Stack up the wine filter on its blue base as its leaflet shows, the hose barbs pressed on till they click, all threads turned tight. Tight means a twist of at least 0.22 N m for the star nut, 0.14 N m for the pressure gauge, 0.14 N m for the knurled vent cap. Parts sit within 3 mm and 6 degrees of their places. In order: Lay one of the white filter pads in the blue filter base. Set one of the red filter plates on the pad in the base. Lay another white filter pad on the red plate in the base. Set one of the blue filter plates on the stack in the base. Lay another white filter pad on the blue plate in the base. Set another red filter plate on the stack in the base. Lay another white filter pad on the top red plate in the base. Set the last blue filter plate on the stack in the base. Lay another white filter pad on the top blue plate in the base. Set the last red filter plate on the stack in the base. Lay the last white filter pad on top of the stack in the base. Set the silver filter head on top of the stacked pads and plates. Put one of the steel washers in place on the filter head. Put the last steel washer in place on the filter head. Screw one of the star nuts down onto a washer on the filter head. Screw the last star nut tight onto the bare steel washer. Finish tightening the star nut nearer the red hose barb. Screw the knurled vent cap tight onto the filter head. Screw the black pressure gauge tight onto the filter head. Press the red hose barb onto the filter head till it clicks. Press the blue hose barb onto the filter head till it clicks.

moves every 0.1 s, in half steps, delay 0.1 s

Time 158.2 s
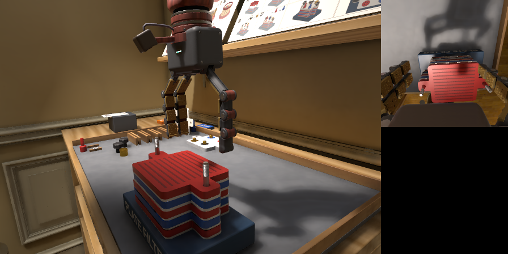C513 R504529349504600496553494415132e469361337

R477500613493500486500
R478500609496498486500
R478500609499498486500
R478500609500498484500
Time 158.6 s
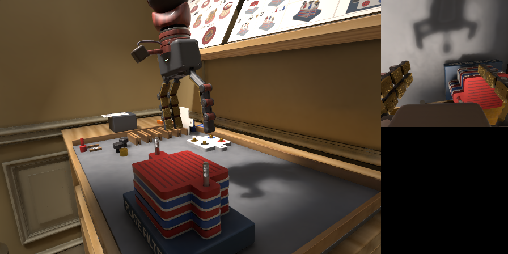C513 R500529371513599491552485416132e461364349

R478500612503498481500
R477500613505498483500
R479500615510496482500
R480500613512494481500
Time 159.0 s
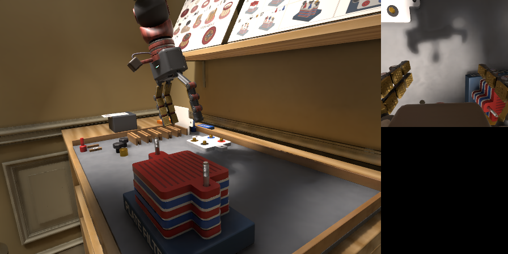C513 R496530394524597491551479417132e450370362

R478500612514494481500e455536548
R477498613519494479500
R478498612521494479500
R478500612523494477500
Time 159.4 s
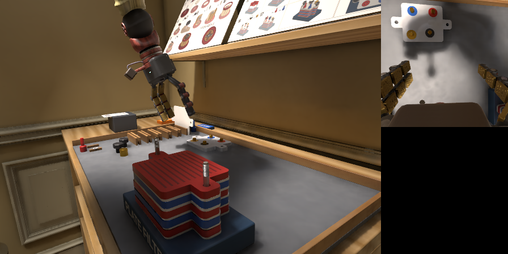C513 R492531422540592502551480416132e438378372

R480498613527492476500
R479498615528492474500
R480498610531494474500
R480498610532494473500
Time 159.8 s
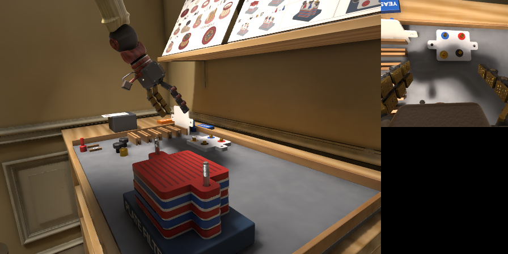C513 R489531446555582518551485415132e428390376

R482498605532494473500e463582526
R481498600534494474500
R483498592531496477500
R485496583528496477500
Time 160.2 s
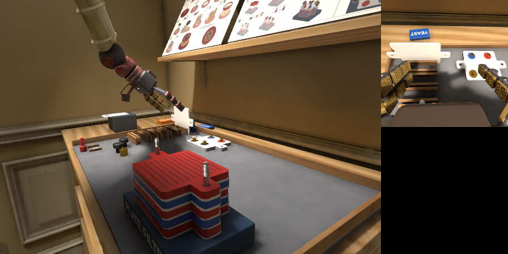C513 R485531466566567534551493415132e422402380

R490494563524496482500
R494498540516498488500
R500494518509498492500
hold
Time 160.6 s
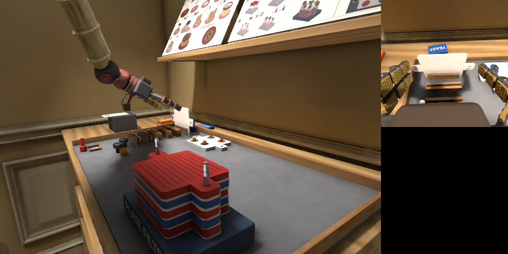C513 R483531481574551544552500414132e417416383

R500496494
hold
R501498499
R516506506
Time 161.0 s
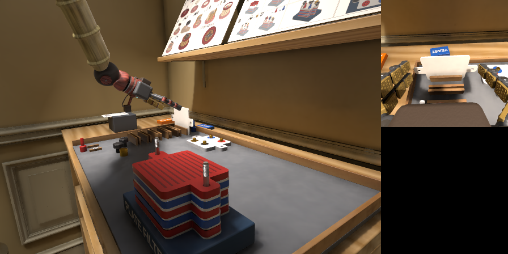C513 R483531481574550546553500415132e417416383

R531512514
R534514516
R528512514
R520508510
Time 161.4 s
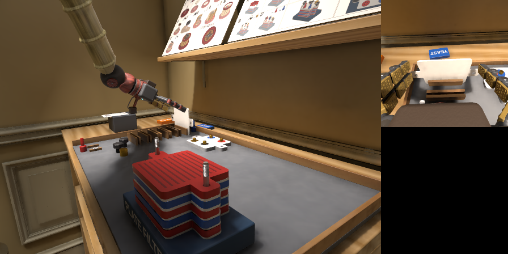C513 R488534484574550545552500415132e419421384

R516506506
R509502502
hold
hold
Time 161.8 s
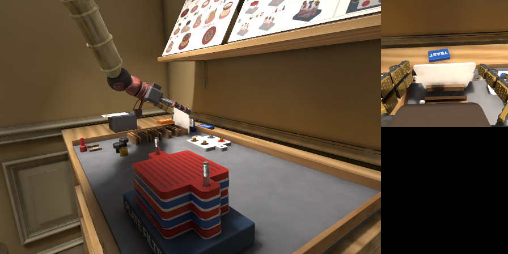C513 R492536486574550545552500415132e421424385

R498496496500500500483
hold
hold
hold
R500494497
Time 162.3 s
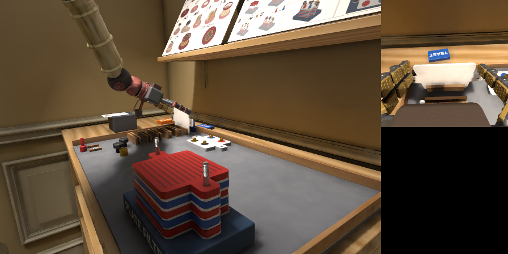C513 R492536486574550545552500415129e422424385

hold
hold
hold
hold
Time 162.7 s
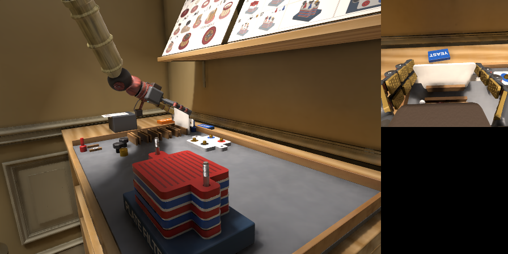C513 R492536486574550545552500415119e422424385

hold
hold
hold
R497494497
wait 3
R500484494
R500472494
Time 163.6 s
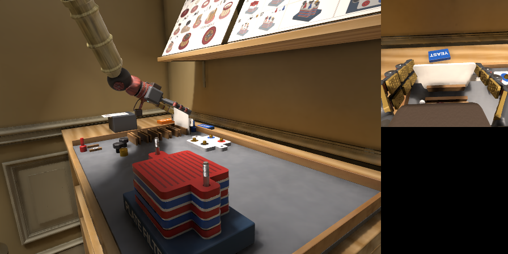C513 R492536486574550545552500415119e421424385

R500458497
R499454492499502501500
R505462464488502511500
R510472429477502520500
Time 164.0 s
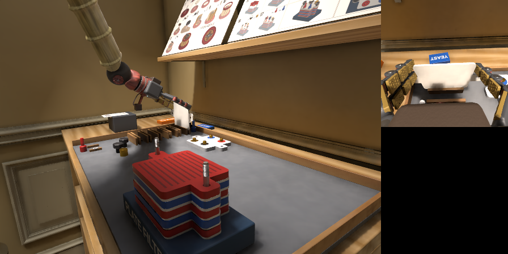C513 R492530486574550545552500415119e421418384

R514476403469502526500
R517478390468504527500
R517480384468504527500
R517484381468506527500
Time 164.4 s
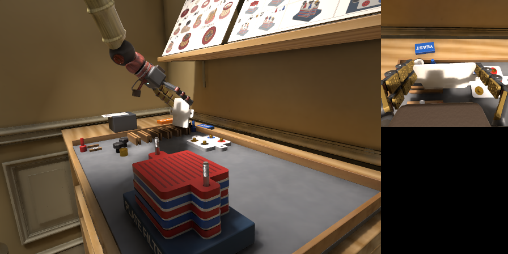C513 R494525469565568534553492415119e426399379

R518484380472506526500
R518484380475506526500
R517486376476506524500
R517484379477506525500
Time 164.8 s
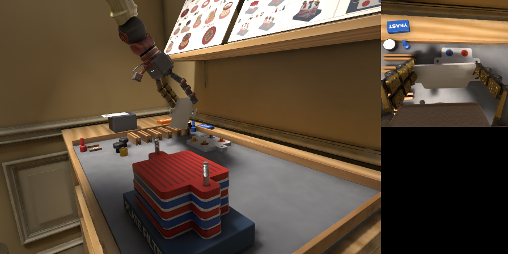C513 R497523446551584518552486416119e434382373

R517486376479506524500
R518488377480508525500
R518490377480508525500
R518488380483506525500
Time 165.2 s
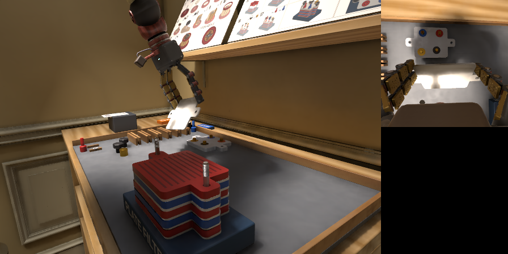C513 R500521421536593504552483416119e443370366

R517490379483506525500
R515490377485506526500
R517490379485506529500
R517490379485506529500
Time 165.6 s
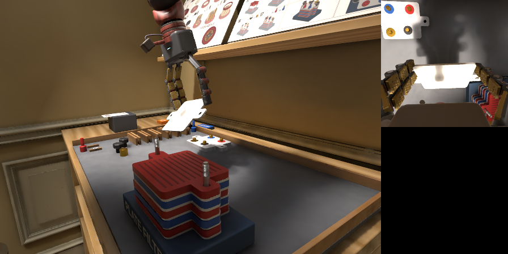C513 R504519397519598493552484416119e452364357

R517492379485506532500
R515492380485504532500
R515494380486504533500
R515496380487504536500
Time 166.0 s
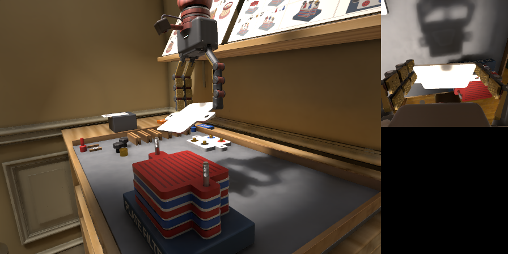C513 R507518373497599484552488416119e463362346

R514498384487504539500
R515498396487502542500
R510508413488502538500
R507516432490502529500
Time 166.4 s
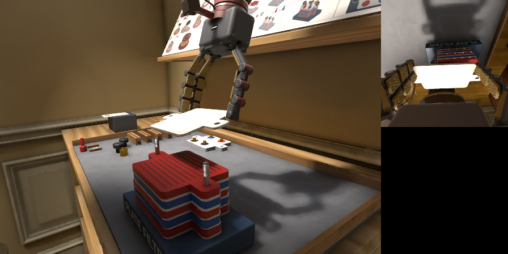C513 R510518348467592476553497415119e479371334

R502528459493500517500
R497532482496500507500e532546507
R496522496
R499506499501500499500
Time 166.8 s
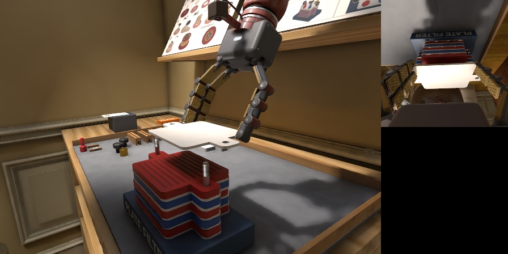C513 R511523341457586473553500415119e484378333

hold
R498498496
hold
hold
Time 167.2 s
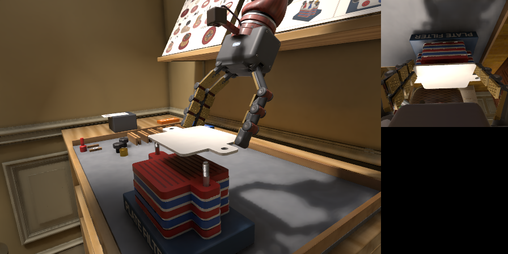C513 R510524341457587474553500415119e485378333

hold
R500500500
hold
hold
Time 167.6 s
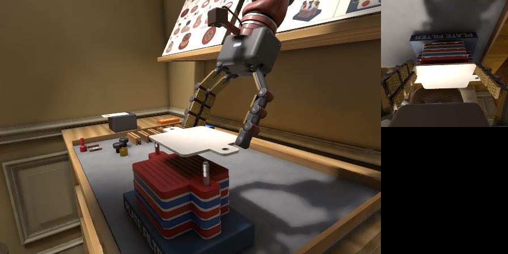C513 R511525341457587474553500415119e485379333

R498496496
hold
R490498491
R475498483
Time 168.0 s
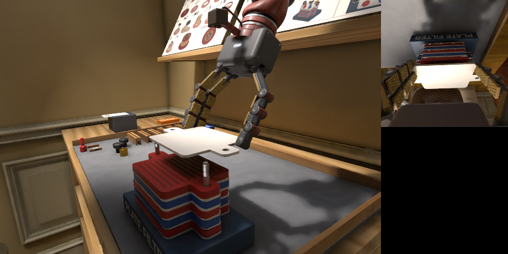C513 R511525341457587474553500415119e485379333

R465500477
R467498476
R476498482
R488498489
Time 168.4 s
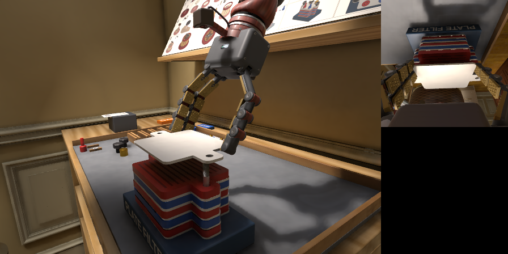C513 R504525337458587474553500415119e484376332

hold
R500498500499500501500
hold
hold
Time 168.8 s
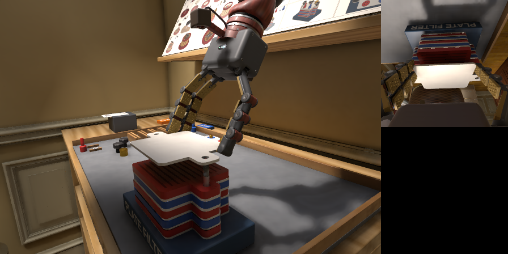C513 R504526337457586473553500415119e484376332

R498496496
hold
R498496496
R498496496
R498496496
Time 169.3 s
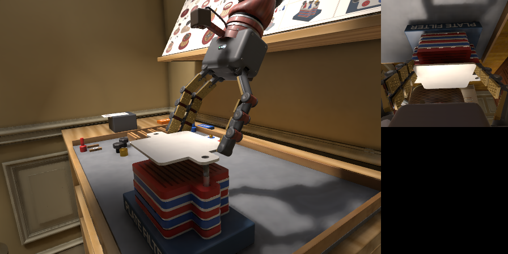C513 R504525337457586473553500415119e484376332

R498496496
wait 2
R500500497
R499504499
R499506499503498497500
R499506499507498493500
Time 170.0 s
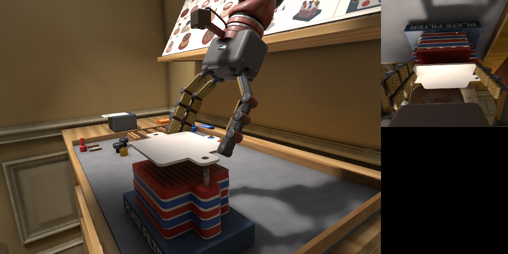C513 R504526337457586473553500415119e484376332

R500504497508500488500
R498502496508500488500
R497502495509500487500
R497504497509500487500
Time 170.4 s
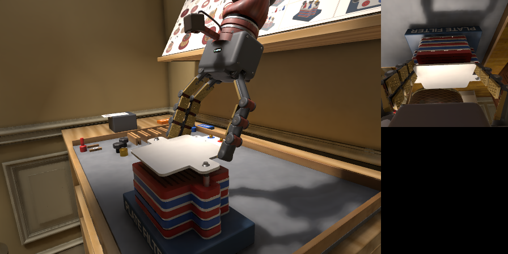C513 R504528337464590477553500415119e482373330

R497506497506500490500
R498496496497500503500
R500492497496500507500
hold
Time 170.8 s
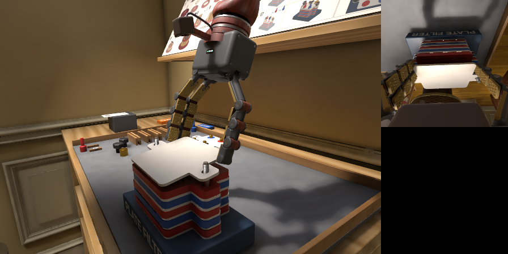C513 R504528337468592480553500415119e481372330

hold
hold
hold
R500496497499500501500
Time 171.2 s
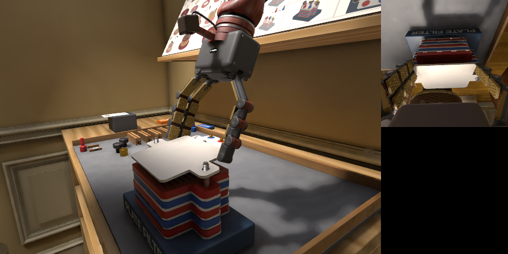C513 R504528337466592479553500415119e482372330

R500496497497500503500
hold
hold
hold
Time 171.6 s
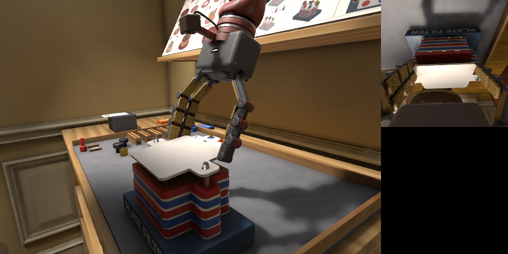C513 R504528337465591477553500415119e482373331

hold
hold
R499496499
R499498499503500497500
R499500499505500494500
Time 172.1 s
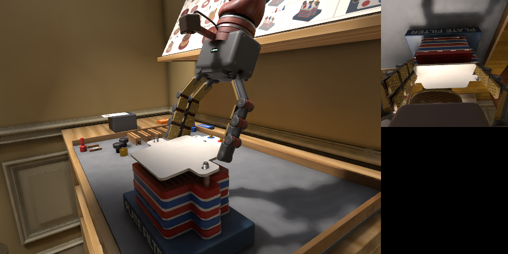C513 R504528337465591478553500415119e482373330

R497502497507500493500
R497504497505500494500
R498506496
R500506497
